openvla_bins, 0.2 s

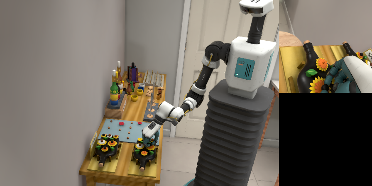R 59 293 1441, -4 89 45, -82 23 -53, 3, tips 18 33 107, 19 59 107, 6 44 68, -10 42 60, -22 40 55. Base. Camera 977, 4 -89 -45

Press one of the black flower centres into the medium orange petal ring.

128 131 129 128 128 128 0 128 128 128 128 128 128 128 128 128 128 128 128 128 128 128 128 128 128
